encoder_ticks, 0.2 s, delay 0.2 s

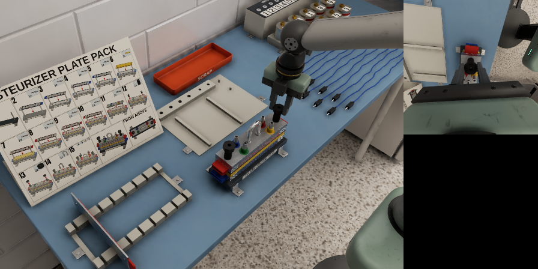R joints -17 11 -2 103 0 66 94, 476 118 1014, 0 0 -100, -98 -19 0, 29. Torso joints 433. Base. Camera 95 825 1724, 47 -50 -73, -70 -71 4
1854,2170,2023,3224,2053,2800,3114,29,433,0,0,2048

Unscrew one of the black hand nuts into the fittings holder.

1907,2168,2084,3226,2038,2799,2534,1,433,0,0,2048
